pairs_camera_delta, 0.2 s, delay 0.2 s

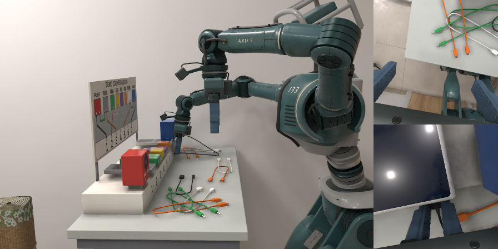R -40 113 1696, -15 98 16, 9 -14 99, 16. L 73 1 1014, 3 99 14, 9 -14 99, 110. Base. Camera 392, -3 -99 -14

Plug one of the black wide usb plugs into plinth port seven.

R: position x=-14 y=+0 z=+1 rotation rx=+0.1 ry=-0.1 rz=+0.9 grip=-16 | L: position x=-1 y=+0 z=+0 rotation rx=+0.0 ry=+0.0 rz=-0.1
